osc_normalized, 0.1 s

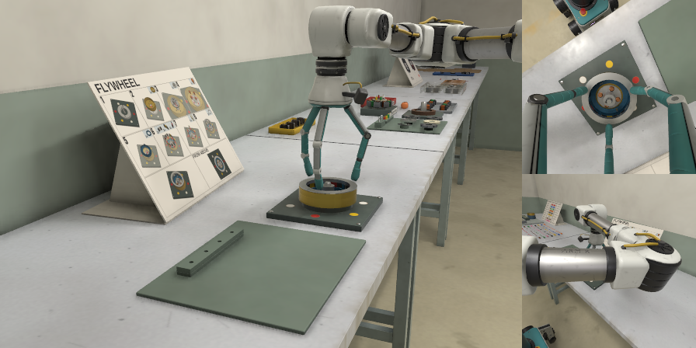R 512 -111 66, 0 -1 -100, 87 50 0, 94, tips 0 -54 199, 46 27 199, -46 27 199. Base. Camera 209 900 356, 39 -88 -26, -91 -41 0

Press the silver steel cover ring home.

[-0.004, 0.004, -0.010, 0.000, 0.000, 0.000, -0.08, 0.000, 0.000, 0.000, 0.000, 0.000, 0.000, 0.000, 0.000, 0.000, 0.000, 0.000, 0.000]
